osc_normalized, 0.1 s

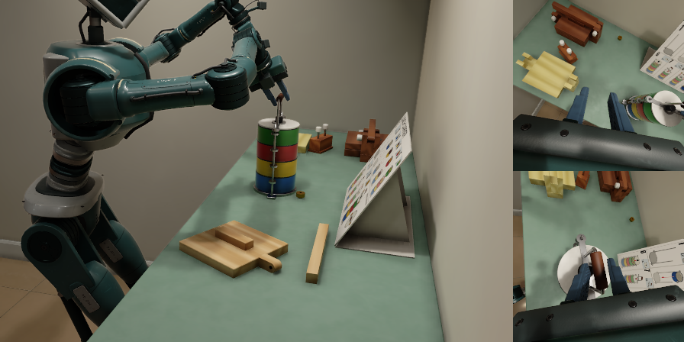R 508 122 274, 49 40 -77, 87 -19 46, 29. L 475 380 358, 60 0 -80, 0 -100 0, 32. Base. Camera 348 -1437 590, 6 94 -32, 100 -5 4

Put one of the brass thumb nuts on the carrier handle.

[-0.007, 0.000, 0.012, 0.000, 0.000, 0.000, 0.47, 0.000, 0.000, 0.000, 0.000, 0.000, 0.000, 0.41, 0.000, 0.000, 0.000]
